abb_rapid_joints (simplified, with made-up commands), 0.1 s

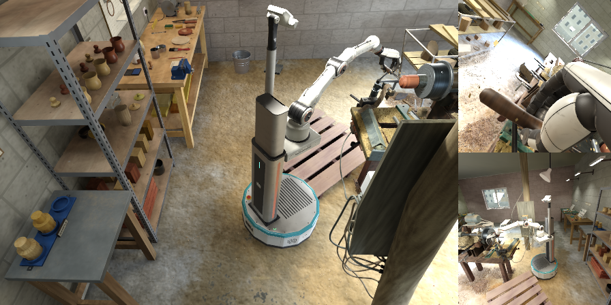R joints -10 55 40 -59 56 39, 958 43 270, 22 -20 -95, 87 -41 28, 26, tips 22 38 176, 29 87 178, 6 85 178, -18 80 172, -39 83 155. Torso joints 574. Base. Camera -965 -942 1387, 33 61 -72, 85 -53 -5
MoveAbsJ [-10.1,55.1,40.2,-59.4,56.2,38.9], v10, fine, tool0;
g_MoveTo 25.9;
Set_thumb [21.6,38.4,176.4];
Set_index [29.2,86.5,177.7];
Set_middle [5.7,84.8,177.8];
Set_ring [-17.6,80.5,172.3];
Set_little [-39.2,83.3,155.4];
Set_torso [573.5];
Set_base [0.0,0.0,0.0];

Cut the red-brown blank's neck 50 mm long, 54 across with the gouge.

MoveAbsJ [-9.8,54.6,40.8,-59.3,56.0,38.6], v50, fine, tool0;
g_MoveTo 10.9;
Set_thumb [12.6,65.4,168.4];
Set_index [28.7,73.5,173.3];
Set_middle [6.7,71.8,171.8];
Set_ring [-16.8,76.7,171.0];
Set_base [-0.1,-0.1,0.0];
